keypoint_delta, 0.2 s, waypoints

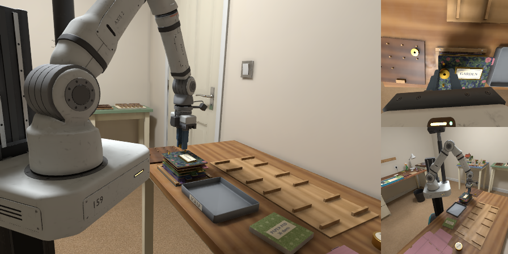R -21 271 899, 0 100 0, 57 0 -82, 24. Base. Camera 363, 1 22 98, 100 -4 0

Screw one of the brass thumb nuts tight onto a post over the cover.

R505503504506500495496500508 B500500501
